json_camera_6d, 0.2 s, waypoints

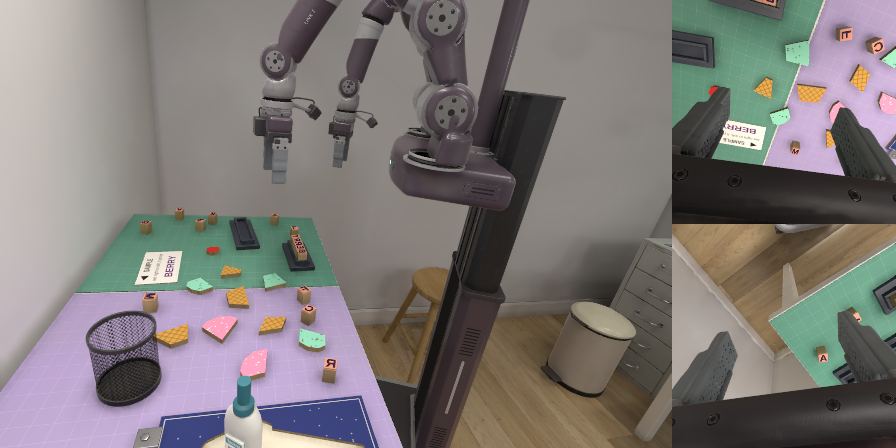R 14 -206 1150, -11 91 39, -18 37 -91, 94. L -139 -119 796, -11 91 40, 34 41 -85, 94. Base. Camera 1392, 11 -91 -39
{"right": {"position": [0.014, -0.206, 1.150], "rotation": [0.978, 0.172, -0.121, -0.178, 0.368, -0.913], "gripper": 0.094}, "left": {"position": [-0.139, -0.119, 0.796], "rotation": [0.934, -0.037, 0.354, 0.337, 0.412, -0.847], "gripper": 0.094}, "base": [0.000, 0.000, 0.000]}

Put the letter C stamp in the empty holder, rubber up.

{"right": {"position": [0.014, -0.206, 1.149], "rotation": [0.978, 0.173, -0.121, -0.178, 0.369, -0.912], "gripper": 0.094}, "left": {"position": [-0.161, -0.112, 0.748], "rotation": [0.757, -0.175, 0.630, 0.644, 0.366, -0.672], "gripper": 0.094}, "base": [0.000, 0.000, 0.000]}
